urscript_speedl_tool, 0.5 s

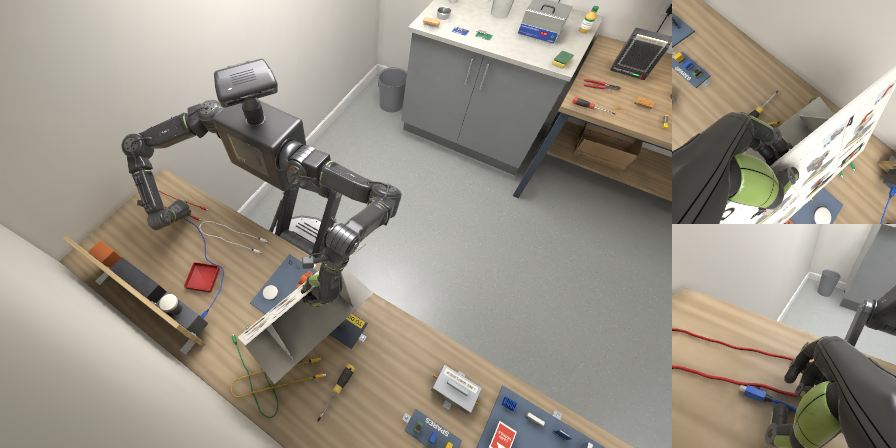R -767 1334 908, -37 90 24, 52 -2 85, 14, tips 17 26 107, 17 67 108, 7 43 74, -10 40 66, -21 39 60. L -133 960 381, -67 72 19, -31 -50 81, 0, tips 20 -43 122, 25 -56 124, 6 -53 122, -10 -44 56, -22 -42 51. Base. Camera 1364, -5 85 53, 100 5 0

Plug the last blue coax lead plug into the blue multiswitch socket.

speedl(in_tool([0.012, 0.003, 0.082, 0.00, 0.00, 0.00]), a=5) # right
rq_move(218) # right
set_thumb([0.000, 0.000, 0.000]) # right
set_index([0.000, 0.000, 0.000]) # right
set_middle([0.000, 0.000, 0.000]) # right
set_ring([0.000, 0.000, 0.000]) # right
set_little([0.000, 0.000, 0.000]) # right
speedl(in_tool([0.000, 0.001, 0.000, 0.00, 0.00, 0.00]), a=5) # left
rq_move(255) # left
set_thumb([0.000, 0.000, 0.000]) # left
set_index([0.000, 0.000, 0.000]) # left
set_middle([0.000, 0.000, 0.000]) # left
set_ring([0.000, 0.000, 0.000]) # left
set_little([0.000, 0.000, 0.000]) # left
set_base([0.000, 0.000, 0.000])
